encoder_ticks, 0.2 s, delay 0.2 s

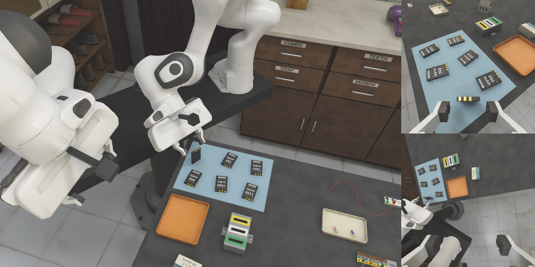R joints 66 -54 -59 128 -29 73 -184, 516 -399 305, 14 32 -94, 44 -87 -23, 80. L joints 44 15 23 130 -82 54 -46, 380 -99 58, 78 8 -62, 10 -99 0, 51. Camera 887 -433 762, -56 40 -73, 57 82 1
2798,1439,1381,3507,1716,2879,-44,80,2543,2224,2306,3523,1120,2667,1521,51

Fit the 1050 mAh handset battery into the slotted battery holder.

2798,1439,1381,3507,1716,2879,-44,80,2536,2255,2292,3508,1085,2656,1537,51
